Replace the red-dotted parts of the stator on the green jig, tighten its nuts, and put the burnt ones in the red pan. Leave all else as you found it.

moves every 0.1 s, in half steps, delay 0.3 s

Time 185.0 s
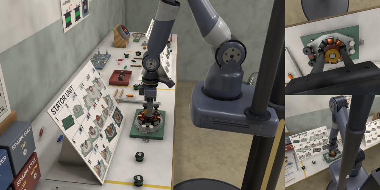C527 R510653512500600500523500403050e525511512

R502500500502382500500
R502500500500382500500
R501498502500380500500
R501498502500382500500
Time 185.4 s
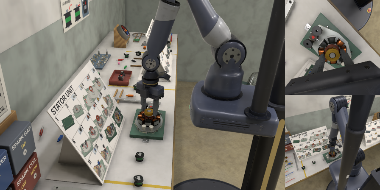C527 R510653512500600500590500456050e525511512

R502500500500382500500
R500500500500382500500
R500498500500384500500
R502498500500398502482
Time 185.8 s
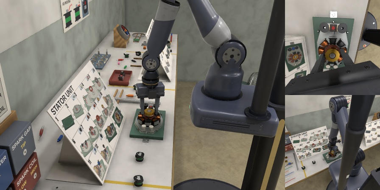C527 R510653512500600500585500553050e525511512

R502500500500474502500
R501500502500554500500
R500500502498590500500
R501500502498598500500
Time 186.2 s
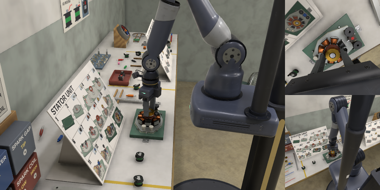C527 R510653512500600500536500593043e525511512

R501500502500602500500
R501500502500600500500
R501500502500598500500
R501500502500600500500
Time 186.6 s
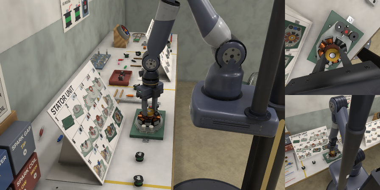C527 R510653512500600500586500551043e525511512

R501500502500600500500
R501500502500592500500
R501500502500558500500
R501500502500522500500
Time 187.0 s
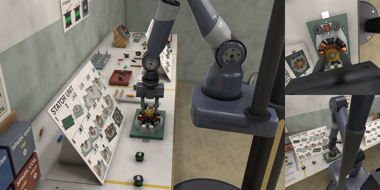C527 R510653512500600500596500471043e525511512

hold
hold
R501500502500514500500
R501500502500530500500
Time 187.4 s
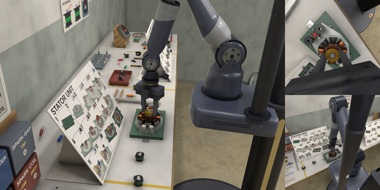C527 R510653512500600500585500447043e525511512

R501500502500534500500
R501500502500536500500
R501500502500536500500
R501500502500536500500
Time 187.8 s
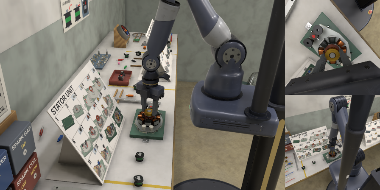C527 R510653512500600500574500433043e525511512

R502500500500536500500
R504500501500536500500
R504500501500536500500
R504500501498536500500
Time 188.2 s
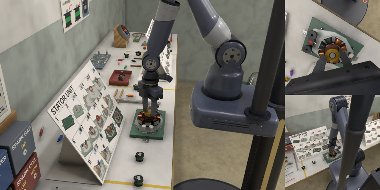C527 R510653512500600500556500417043e525511512

R504500501498536500500
R504500501500536500500
R504500501498534500500
R504500501498534500500
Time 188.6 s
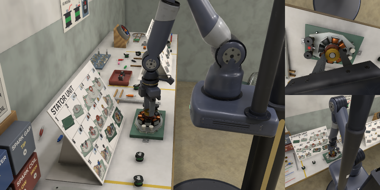C527 R510653512500600500532500405043e525511512

R502500500498536500500
R502500500498536500500
R502500500498536500500
R502500500498536500500
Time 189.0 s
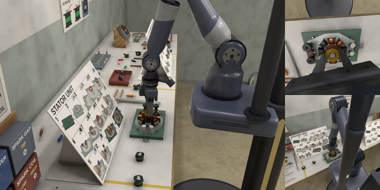C527 R510653512500600500502500400043e525511512

R502500500498536500500
R502500500498536500500
R502500500498534500500
R502500500498536500500
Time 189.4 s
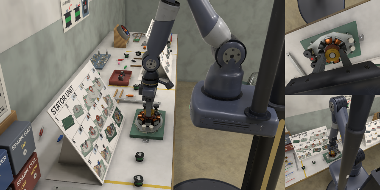C527 R510653512500600501478500403043e525511512

R502500500498536500500
R502500500500534500500
R502500500500536500500
R502500500500536500500
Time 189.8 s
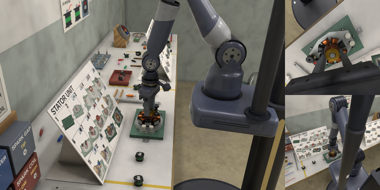C527 R510653512500600500452500412043e525511512

R502500500500536500500
R502500500500536500500
R502500500500538500500
R502500500500538500500
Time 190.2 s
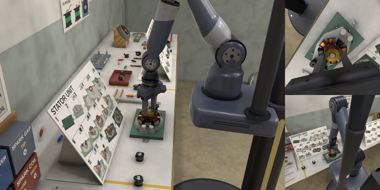C527 R510653513500600500429500430043e525511512

R502500500500530502500
R502500500500494500500
hold
hold
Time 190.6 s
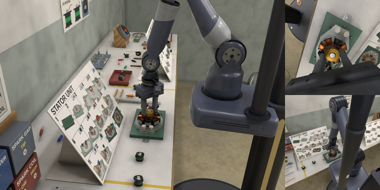C527 R510653513500600500415500447043e525511512

hold
hold
R502498500500510500500
R502498500500520500500
R502498500500518500500
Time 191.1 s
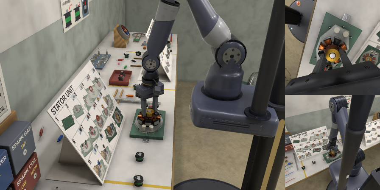C527 R510653512500600500417500444043e525511512

R502498500500510500514
R501498502500504500511
hold
hold
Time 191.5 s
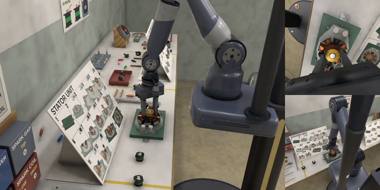C527 R510653512500600500413500451047e525511512

hold
hold
R502486500
R502470500498506501500
R501466504498534501500
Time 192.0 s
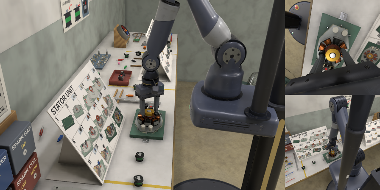C527 R510653513500600500412500452054e525511512

R499470512500564500482
R496476526500588500500
R493482537500602500500
R492490549498608500500
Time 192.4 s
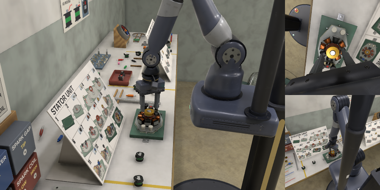C527 R510647514500600500403500475051e532506513

R491498551499606498500
R491504551500606498500
R493510546502608500500
R495518536500604500500
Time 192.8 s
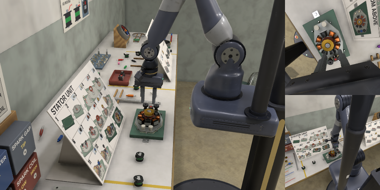C527 R508645522500600499409500542036e534505519

R495526528500602500500
R498530516500584498500
R500530506500558500500
R499530504500532500500
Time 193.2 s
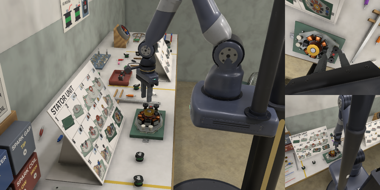C527 R506649531500600499477501597036e530509525

R500526502502510500500
R502516500
hold
hold
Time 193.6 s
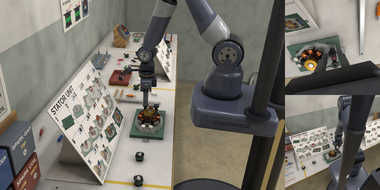C527 R506655532500600500505500600036e524514527

hold
R502500499500498500495
R502500499500498500481
hold
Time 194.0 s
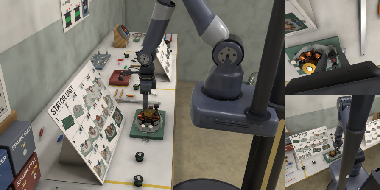C527 R506656532500600500505500600036e524514527

hold
hold
R502498500498492500492
R502498500500450500500
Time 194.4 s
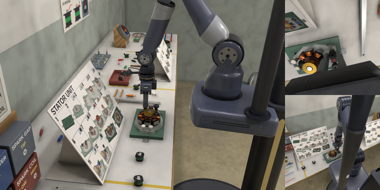C527 R506656532500600500504500600025e524514527

R502498500500406500500
R502498500500386500500
R502498500500382500500
R502498500500382502500
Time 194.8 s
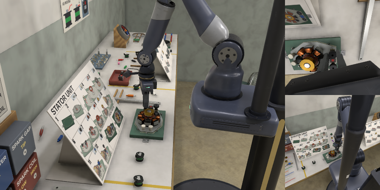C527 R506656532500600500468500595024e524514527

R502498500500382502500
R502498500500380500500
R502498500500380500500
R502498500500382502500
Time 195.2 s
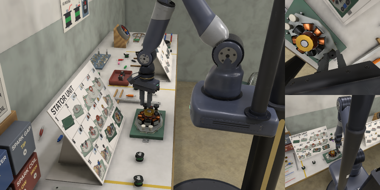C527 R506656532500600499406500535024e524514528

R502498500500382502500
R502498500500382502500
R502498500500380502500
R502498500500382502500
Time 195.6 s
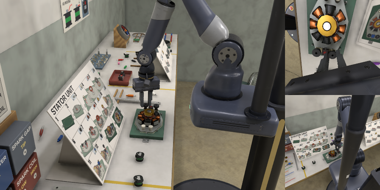C527 R506656532501600500414500449024e524514527

R502498500500382502500
R502498500500380502500
R502498500500380502500
R502498500500382502500
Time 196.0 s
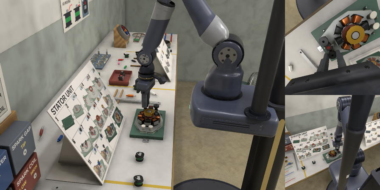C527 R506656532500600500498500400024e524514527

R502498500500384500500
R502498500500384500500
R502498500500380500500
R502498500500380500500
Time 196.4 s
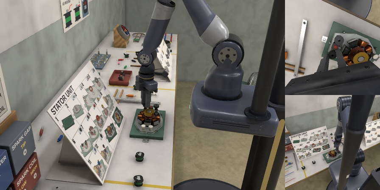C527 R506656532500600500576500435024e524514527

R502498499500384502500
R502498499500382502500
R502498500500382502500
R502498500500380502500
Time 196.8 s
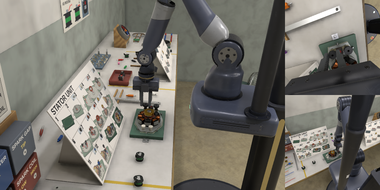C527 R506656532500600500600500509024e524514527

R502498500500398502514
R502498499500480502506
R502498500500570502500
R500500500500612500500
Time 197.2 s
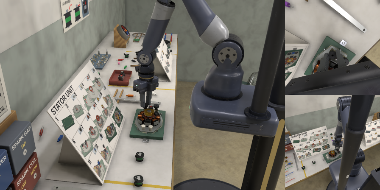C527 R506656532501600500559500581026e524514527

R500500500500616500500
R500500500500618500500
R502498500500618500500
R502498500500620500500
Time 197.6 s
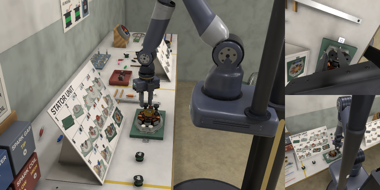C527 R506656532500600500597500525030e524514527

R502500500498618500500
R502500500498616500500
R500500500500620498500
R500498500500618498500
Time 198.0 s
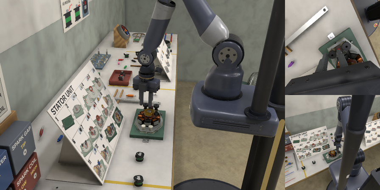C527 R507656532500600499573500431030e524514527

R502498500500618500500
R502500500500616500500
R502500500500616500500
R500500500500618500500
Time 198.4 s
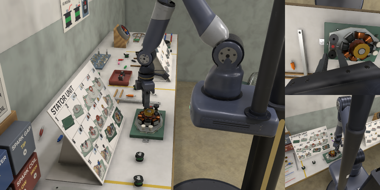C527 R507655532500600500492500400030e524514527

R502498500498618500500
R502498500498616500500
R502498500500618500500
R500500500500618500500
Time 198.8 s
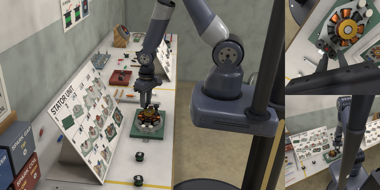C527 R506656532500600500424500435030e524514527

R500500500500618500500
R502500500500620500500
R502500500500620500500
R502498500500618500500
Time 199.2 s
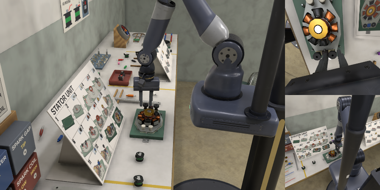C527 R506656532500600500401500517030e524514527

R500498500500618500500
R502500500498618500500
R502500500498612500500
R502498500500568500500
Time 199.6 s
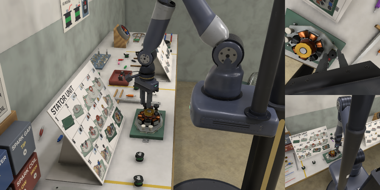C527 R506655532500600500452500588030e524514527

R500498500500524500500
R500500500500504500500
hold
hold
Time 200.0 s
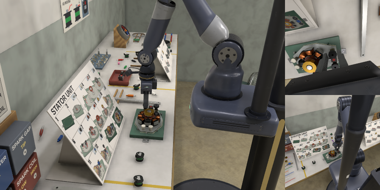C527 R506655532500600499504501600030e524514527

R502498500500450500490
R501498502502400500500
R501498502502384500500
R502500500500384500500
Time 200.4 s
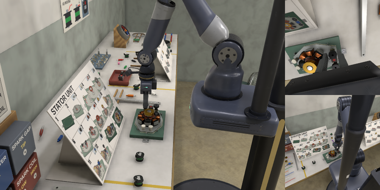C527 R506655532500600499489501599029e524514527

R502500500500382500500
R502500500500380500500
R502500500500382500500
R502500500500382500500
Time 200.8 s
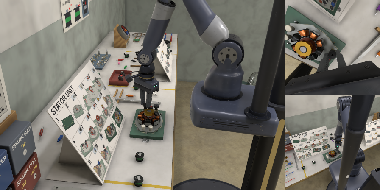C527 R506655532500600500416500554025e524514527

R502500500500380500500
R502500500500382500500
R502500500500382502500
R502500500500382502500
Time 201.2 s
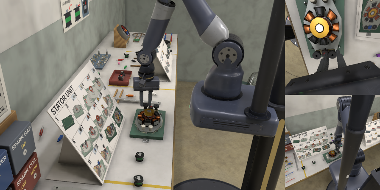C527 R506655532500600500405500468025e524514527

R502500500500382500500
R502500500500380500500
R504500501500380500500
R504500501500380500500
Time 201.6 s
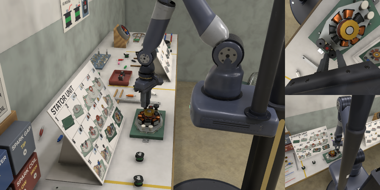C527 R506655532500600500475500403025e524514527

R504500501502382500500
R502500500502380500500
R502500500500384500500
R502500500500382500500
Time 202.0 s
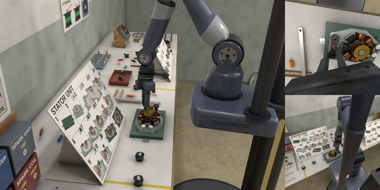C527 R506655532500600500561500421025e524514527

R502500500500384500500
R501500502500382500500
R501500502500382500500
R501500502500384500500
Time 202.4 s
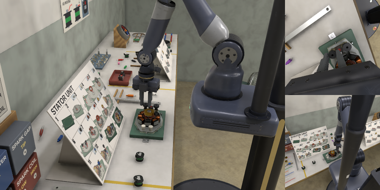C527 R506655532500600500600500498025e524514527

R501500502501382502500
R501500502500398502514
R502500500500480500506
R502500500500568500500
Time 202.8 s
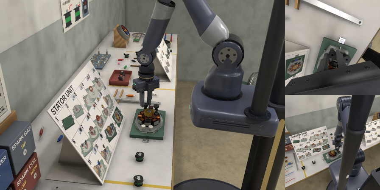C527 R506655532500600500566500575025e524514527

R500498500500610500500
R500498502500618500500
R500498502500618500500
R502500500500620500500
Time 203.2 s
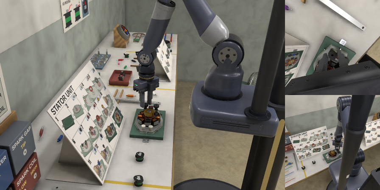C527 R507655532500600500589500546031e524514527

R502500500500618500500
R502500500500618500500
R502498500500616500500
R502498500500618500500
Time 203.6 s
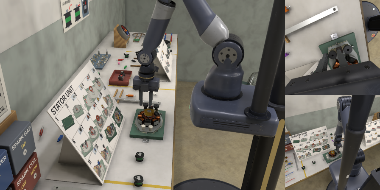C527 R506655532500600500586500449031e524514527

R500500500500618500500
R500500500498616500500
R502500500498620500500
R502498500500620500500
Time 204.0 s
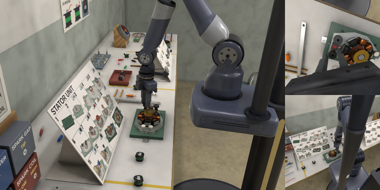C527 R506655532500600500516500401031e524514527

R502498500500620500500
R500500500500620500500
R500500500500620500500
R502500500500616500500
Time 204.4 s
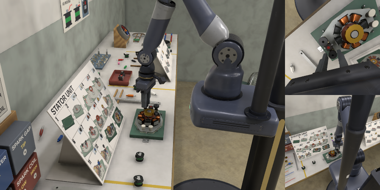C527 R506655532500600500441500419031e524513527

R502498500500616500500
R502498500500618500500
R500500500500620500500
R502500500500620500500
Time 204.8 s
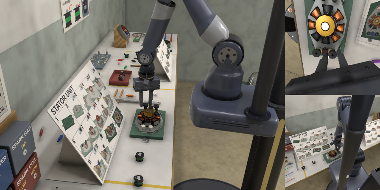C527 R506655532500600500400500495031e524514527

R502500500500616500500
R502498500500618502500
R500498500500618500500
R502500500500610500500
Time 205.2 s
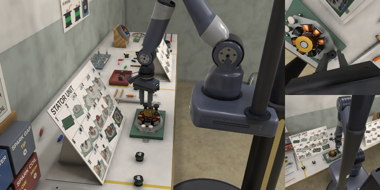C527 R506655532500600500443500582031e524514527

R502500500500568500500
hold
hold
hold
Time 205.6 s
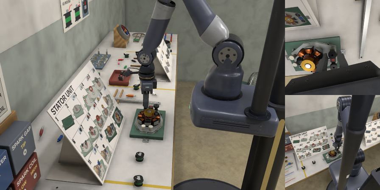C527 R507655532500600500504500600031e524514527

R500500500500450500490
R500500500500400500500
R500500500500382502500
R500500500500384502500
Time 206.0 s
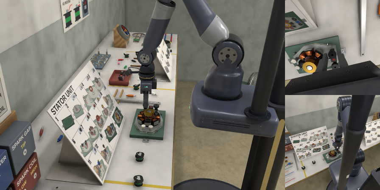C527 R506655532500600500490500599026e524514527

R502498500500382500500
R502498500502382500500
R502500500502380500500
R502500500500382500500
